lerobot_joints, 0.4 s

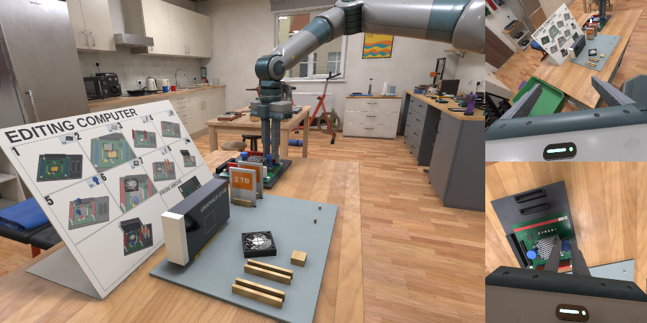R joints 111 44 -132 97 -77 62 169, 623 -336 82, -1 -1 -100, -82 57 0, 23. L joints 17 94 -7 100 -47 61 -64, 554 482 329, 48 -62 -62, -86 -47 -20, 128. Torso joints 744. Base. Camera 552 478 337, 19 -93 -32, -98 -19 -3
{"right_j1.pos": 110.8, "right_j2.pos": 43.9, "right_j3.pos": -132.1, "right_j4.pos": 96.6, "right_j5.pos": -77.2, "right_j6.pos": 62.5, "right_j7.pos": 169.1, "right_grip.pos": 18, "left_j1.pos": 16.9, "left_j2.pos": 94.1, "left_j3.pos": -7.1, "left_j4.pos": 100.4, "left_j5.pos": -47.1, "left_j6.pos": 61.3, "left_j7.pos": -63.7, "left_grip.pos": 100, "t1.pos": 744.2, "forward.pos": 0.0, "left.pos": 0.0, "turn_left.pos": 0.0}

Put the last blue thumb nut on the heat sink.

{"right_j1.pos": 105.0, "right_j2.pos": 47.3, "right_j3.pos": -121.6, "right_j4.pos": 96.9, "right_j5.pos": -82.1, "right_j6.pos": 68.6, "right_j7.pos": 128.3, "right_grip.pos": 30, "left_j1.pos": 17.1, "left_j2.pos": 94.2, "left_j3.pos": -7.3, "left_j4.pos": 100.4, "left_j5.pos": -47.0, "left_j6.pos": 61.2, "left_j7.pos": -63.7, "left_grip.pos": 100, "t1.pos": 744.0, "forward.pos": 0.0, "left.pos": 0.0, "turn_left.pos": 0.0}
